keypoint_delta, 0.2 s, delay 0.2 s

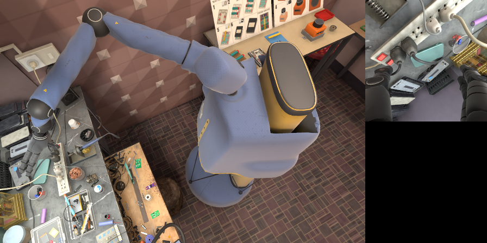R -774 983 339, -50 82 -28, -17 -41 -90, 152, tips 0 -93 176, 15 91 178, -15 91 178. Base. Camera 1849, -5 88 47, 100 6 0

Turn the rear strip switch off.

R498509499498498495501501504t500502501i500500500m500500500 B500500500
